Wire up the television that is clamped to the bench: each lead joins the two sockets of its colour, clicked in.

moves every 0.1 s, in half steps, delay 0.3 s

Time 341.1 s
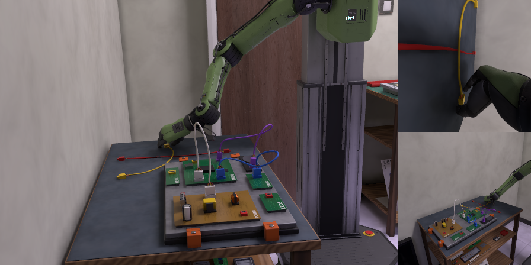C516 R465622642465562571411501455023t515521625i515574625m506544574r490540566e526543671

Rt500506500i500495500
Rt499505500i499495500
Rt500505500i500495500
Rt500506500i500494500
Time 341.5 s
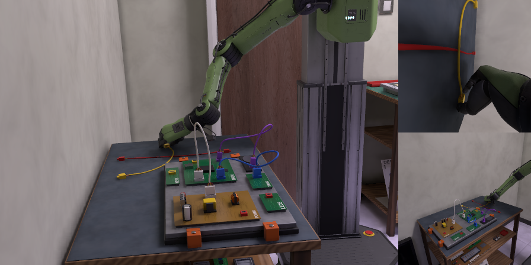C516 R465621642465562571411500455013t516528625i516568626m506544574r490540566e526543671

Rt500506500i500494500
Rt500504499i500496499
Rt501511496i502489496m500500498r500500498
Rt502518493i503482493m501500497r500500497
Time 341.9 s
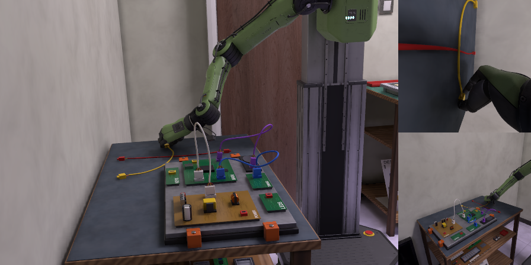C516 R465621642465561571411500455006t515532625i515563626m506544574r490540566e526543671

Rt502521492i503480493
Rt502522492m500500497r500500497
Rt502521492m500500497r500500497
Ri504480492m500500497
